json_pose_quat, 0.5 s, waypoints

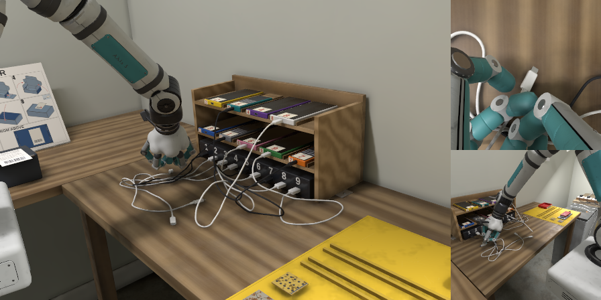R 554 241 24, 14 45 -88, 75 -63 -21, 25, tips 0 -30 133, -21 6 91, 11 13 130, 15 -1 115, 10 -11 116. Base. Camera 165 -793 459, 45 83 -34, 86 -50 -7
{"arm": {"position": [0.554, 0.241, 0.024], "rotation": [0.184, -0.890, -0.387, -0.158], "gripper": 0.025, "thumb": [0.000, -0.030, 0.133], "index": [-0.021, 0.006, 0.091], "middle": [0.011, 0.013, 0.130], "ring": [0.015, -0.001, 0.115], "little": [0.010, -0.011, 0.116]}, "base": [0.000, 0.000, 0.000]}

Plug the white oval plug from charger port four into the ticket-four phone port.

{"arm": {"position": [0.557, 0.251, -0.003], "rotation": [0.191, -0.880, -0.406, -0.155], "gripper": 0.022, "index": [-0.020, 0.006, 0.093], "middle": [0.007, 0.009, 0.125], "ring": [0.014, -0.006, 0.110], "little": [0.014, -0.005, 0.111]}}
